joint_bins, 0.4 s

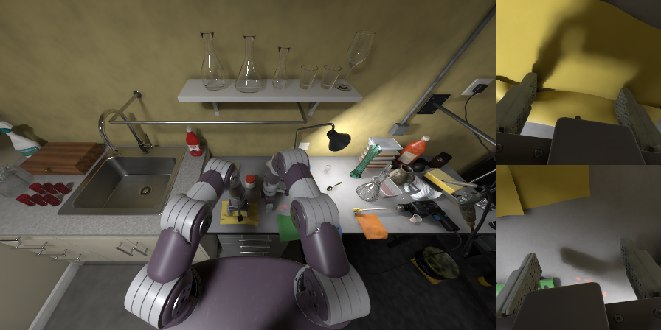R joints -10 66 8 86 0 20 -80, 489 -114 850, 0 0 -100, 100 0 0, 94. L joints -20 61 26 78 0 14 19, 441 48 819, 1 0 -100, -3 -100 0, 92. Torso joints 820. Base. Head 0 48. Camera 23 -1 1694, 67 0 -75, 0 -100 0

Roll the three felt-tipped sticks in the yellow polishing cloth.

128 128 128 128 128 128 128 254 128 129 129 128 128 127 128 249 128 128 128 128 128 128
